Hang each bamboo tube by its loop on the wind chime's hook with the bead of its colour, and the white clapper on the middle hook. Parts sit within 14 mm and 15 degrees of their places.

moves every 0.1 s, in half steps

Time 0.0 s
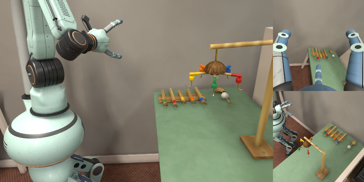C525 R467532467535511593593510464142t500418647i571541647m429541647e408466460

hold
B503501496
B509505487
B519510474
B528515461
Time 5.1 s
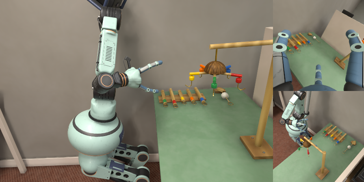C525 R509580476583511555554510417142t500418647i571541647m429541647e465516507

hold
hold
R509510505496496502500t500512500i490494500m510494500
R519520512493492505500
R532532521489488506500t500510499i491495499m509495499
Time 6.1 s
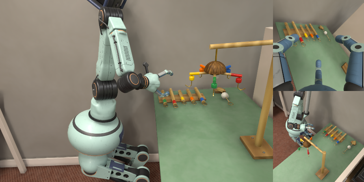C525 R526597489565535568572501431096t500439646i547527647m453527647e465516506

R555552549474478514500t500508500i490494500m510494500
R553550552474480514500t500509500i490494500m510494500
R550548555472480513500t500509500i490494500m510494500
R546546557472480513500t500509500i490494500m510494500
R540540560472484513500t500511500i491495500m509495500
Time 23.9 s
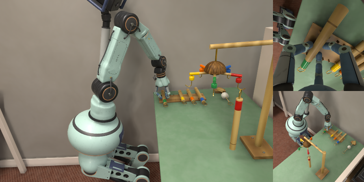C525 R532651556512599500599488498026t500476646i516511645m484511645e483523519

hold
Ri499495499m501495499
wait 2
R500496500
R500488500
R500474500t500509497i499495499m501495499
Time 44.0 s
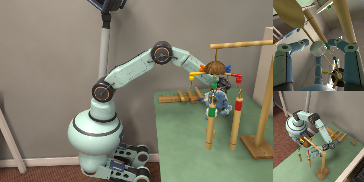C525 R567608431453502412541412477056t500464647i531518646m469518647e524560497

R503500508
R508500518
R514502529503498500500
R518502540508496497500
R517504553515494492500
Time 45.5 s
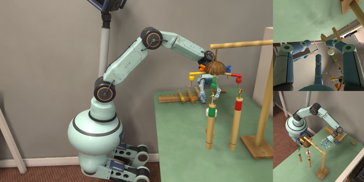C525 R577619481482559422533429438045t500469646i527515646m473515646e512544515

R508520585532488488500
R508522585535488488500
R509520586535488488500
R509520586532488488500
R508522587532488488500
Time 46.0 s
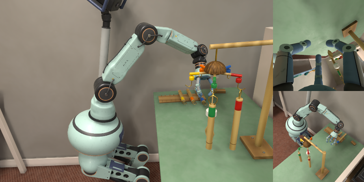C525 R580625505497581442534446423046t500469646i527515646m473516646e506538519

R508522587533488487500
R509520586535488488500
R509520583532488488500
R508522585532488488500
R508522585533488487500
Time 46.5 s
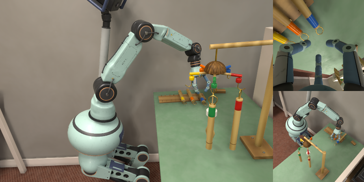C525 R583632529512594469538466414046t500469646i527515646m473516646e502535521

R509522580533488487500
R509522577533488487500
R507522573532488488500
R506520559529488488500
R504518544525490490500
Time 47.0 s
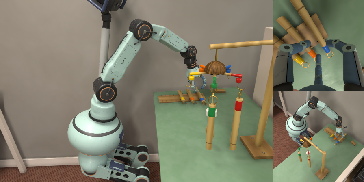C525 R585638550525597498545487412046t500469646i527515646m473516646e500534521

R503514527518494492500
R502510515511496494500
R502506507505498497500
hold
hold
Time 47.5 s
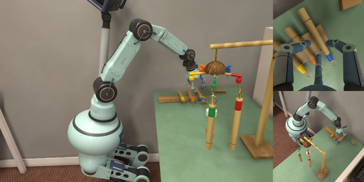C525 R586640555529595508548493412046t500469646i527515646m473516646e500534521

hold
R506514500495500512500
R510528501490502523500
R513536501489502525500
R510536501490502520500
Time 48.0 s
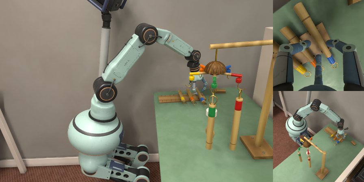C525 R587646555515599502548494412046t500469646i527515646m473516646e507540524

R507532501492500512500
R506526500t500504500i496498500m504498500
R503518500500500500500
R501514499t500504500
R500508500t500504500i496498500m504498500
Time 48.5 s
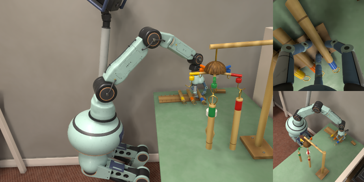C525 R588652555512599499548494412038t500473646i523513646m477514646e511546526

R500504500t500504500m504498500
R501504501t500504500i496498500
Rt500504500i501501500m504497500
Rt500501500
Rt500499500
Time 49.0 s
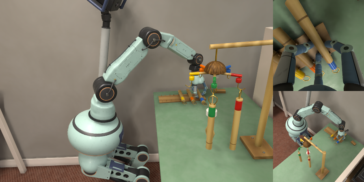C525 R588651555511599499548494412033t500478646i523513647m478512647e512546526

R501506501m505497500
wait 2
Rt500501500i498499500m503499499
Rt500505499i494496498m507496497
Rt500507497i490494496m511494495
hold
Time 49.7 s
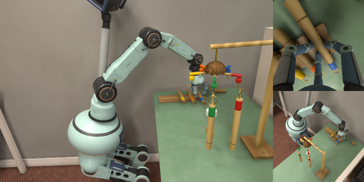C525 R588652555511599499548494412026t500480645i521513646m484508645e512546526

Rt500505498m506498498
Ri491493496m504501499
hold
hold
R500494500
R500486500i492493496m505502499
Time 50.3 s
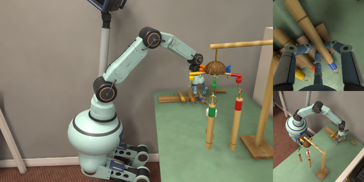C525 R588651555512599499548494412025t500480645i521513646m484507645e512546526

R500472500t500503499i494493497m504503500
R500460500t500502499i495497498m503500499
R500450500t500502500i494497498
R500446500
R500466500
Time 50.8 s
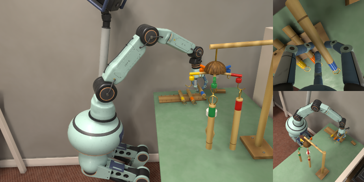C525 R588640555512599499548494412025t500480646i522513646m484507645e508542525

R500488500t500503499i493495498m504500499
Rt500504498i492495497m505499498
Ri491494497m506499498
R500500497
R502496486496502502500
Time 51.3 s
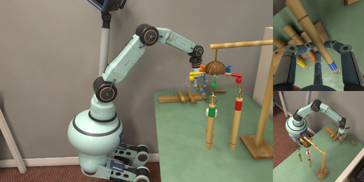C525 R588639554512599499548494412024t500481645i522513646m485506644e508541524

R504490471489504504500
R506486454480504504500i491495496
R506482439476506506500
R510476423469508508500m505500498
R512474414465510509500t500502499m504501498
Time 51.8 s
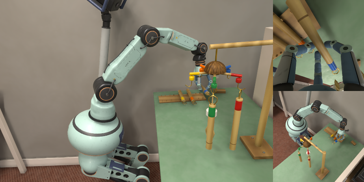C525 R590634538506597477543477413024t500481645i521513646m485506644e509543524

R510474410465510509500t500503499m505501498
R509474409464510508500
R509474412464510508500
R510474410462510509500
R509474412462510509500
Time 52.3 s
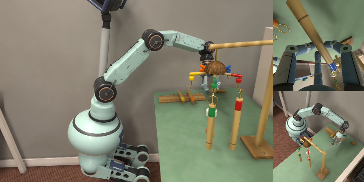C525 R592626512495585447538453420024t500481645i521513646m485506644e515548522

R509474412462510509500
R507474410462510509500i491494496
R510474410462510507500m506501499
R509476412462510507500
R508476413464510508500
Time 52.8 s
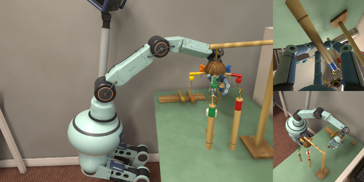C525 R594618488483562423535431436024t500481645i522513646m485506645e522557520

R508476413462510509500i491495496
R505476413462510509500
R505476416464510508500
R503476415464510508500i490495496m505502498
R501478415464512508500
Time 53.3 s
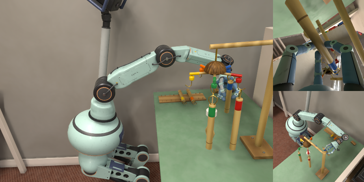C525 R595611464470532410536416459024t500481645i522513646m485507645e529569514

R497480419464512508500
R495484434469510508500
R493488448473508506500m506501498
R492494464480506504500
R493498478487504502500
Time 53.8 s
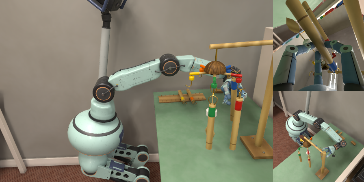C525 R593607449461509408538410476024t500481645i522513646m485507644e533580507

R497498492493502502500
R499500499t500501499i492496496m504502499
Rt500501500i493496497m503503500
R500500500t500501500
R499500499
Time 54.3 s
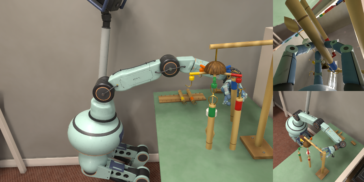C525 R593607448461506408538410478025t500481645i522513646m485507645e534581506

R488502495
R480502490501500501500
R475502486
R475504486
R481506488
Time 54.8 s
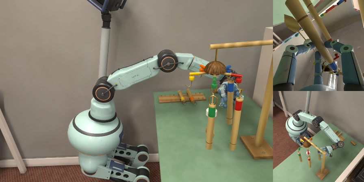C525 R588607445461506408539411477025t500481645i522513646m485507645e531573505

R488510492
R491518495
R494520498
R497516497
R499512499
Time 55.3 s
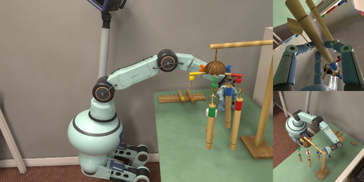C525 R586612444461506408539411477025t500481645i522513646m485507645e531573504

hold
hold
R500502500
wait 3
Rt500499500i496498499m502501500
Rt500499500i500499500m500499500
Rt500498500i502501500m498501500
Rt500496500i504502500m496502500
Rt500490500i507503499m490507500
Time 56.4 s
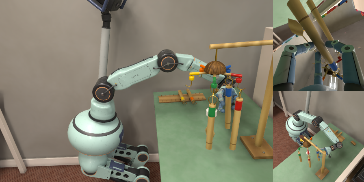C525 R586612444461507408539411477032t500478645i525516646m482509645e531573504

Rt500491501i506503500m491507501
Ri502500500
Rt500497501i499499501
hold
Ri499499500
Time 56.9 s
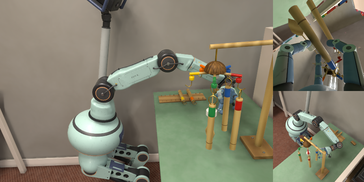C525 R586612444461507408539411477045t500469647i527516647m474515646e531573504

hold
hold
R505500510
R508498521
R510498531504498498500
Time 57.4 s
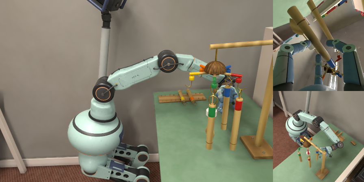C525 R587612447461507408538411477045t500469647i527516646m474515646e531574505

R508500539510496498500
R503502551518492495500
R498506560525490493500
R491510570531490490500
R485514577533490489500
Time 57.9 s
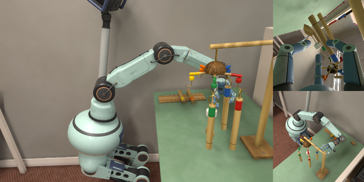C525 R587615463470529409536415462045t500469647i527516646m474515646e527564512

R481516582535490491500
R480518583538490491500
R477520584538488491500
R477518581536490489500
R475518582536490489500
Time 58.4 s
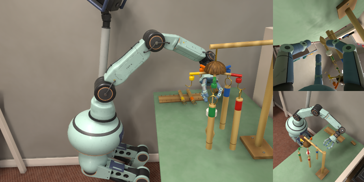C525 R581621486483559421534428439045t500469647i527516646m474515646e516548518

R475520585536490489500
R474522584535490491500
R474522584536488489500
R472520582536488489500
R471520581536490489500
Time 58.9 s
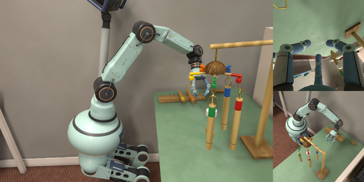C525 R574627509498582443536448423045t500469647i527516646m474515646e504536519

R471522584538490491500
R474522581536490492500
R474522581535490491500
R470524583536490489500
R468522581536490489500
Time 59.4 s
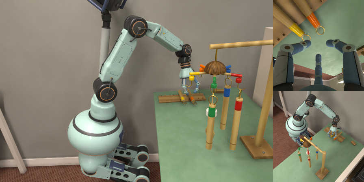C525 R566634533510596473540471413045t500469647i527516646m474515646e494529519

R467520580536488486500
R465518579535488485500
R465516573535488485500
R470514559530490487500
R476512543525492487500
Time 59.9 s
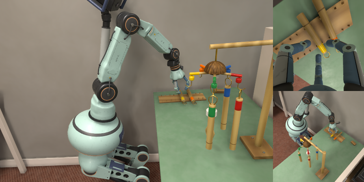C525 R558639552525597503546491412045t500469647i527516646m474515646e484523516

R482510527518494489500
R490506515511496494500
R496502507505498497500
R499502501
hold
R500500500
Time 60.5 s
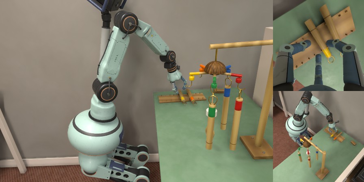C525 R556640556529595511548495412045t500469647i527516646m474515646e482522515

R501502501499500501500
R507514501494500510500
R511528499487502521500
R513536501484502524500
R510536501486502519500
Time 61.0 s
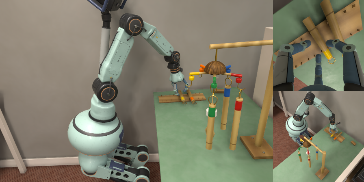C525 R557645555517598503548494412045t500469647i527516646m474515646e490527520

R507532501492502512500
R506526500t500505500i496498500m504498500
R501518499
R501512499t500505500i496498500m504498500
R501510501t500504500i496497500m504498500
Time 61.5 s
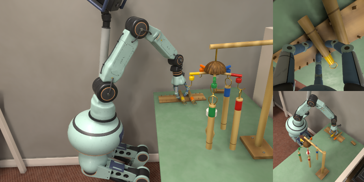C525 R558651555512599500547494412037t500474647i524514646m477513646e495531522

R501506501t500502499i498499499m502499499
R500504500t500505498i494496498m506496498
Rt500507497i491495496m508495496
R501504499
Rm506498498
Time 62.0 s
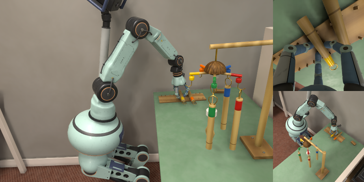C525 R558652555512599500548494412027t500478645i521512646m482509644e496531523

hold
Rm504499499
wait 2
R500496500
R500486500
R500472500
R500460500t500502500i494495498m503501500
